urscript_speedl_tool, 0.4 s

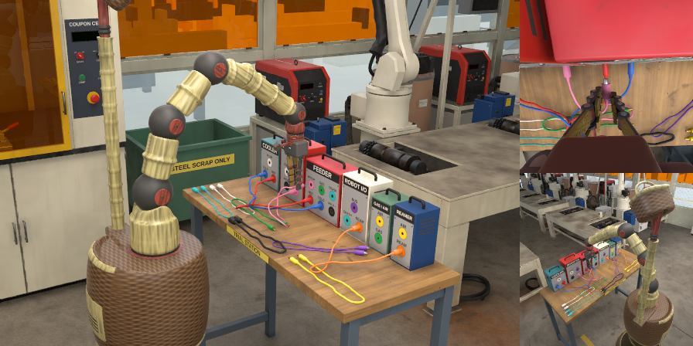R 145 828 2208, 5 100 3, 51 0 -86, 15. Base. Camera 958, 0 34 94, 100 -1 0

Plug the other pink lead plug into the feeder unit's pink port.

speedl(in_tool([0.029, 0.000, 0.007, 0.01, 0.01, -0.01]), a=5)
rq_move(254)
set_base([0.000, 0.000, 0.000])
